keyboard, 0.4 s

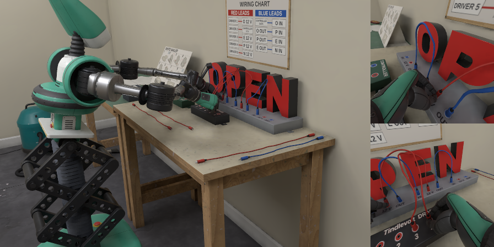R 102 516 1795, 17 72 67, 97 0 -25, 0, tips 15 36 125, 17 57 126, 7 45 63, -10 43 56, -22 41 51. L 151 514 1981, 71 70 3, 9 -4 -99, 0, tips 14 -40 123, 17 -52 124, 7 -45 63, -10 -43 56, -22 -42 51. Base. Camera 578, -2 31 95, 100 6 0

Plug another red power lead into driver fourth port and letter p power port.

R> d1 L> w1 thumb 0 8 3 index -2 -10 3 middle 0 0 6 ring 0 2 6 little 0 2 4
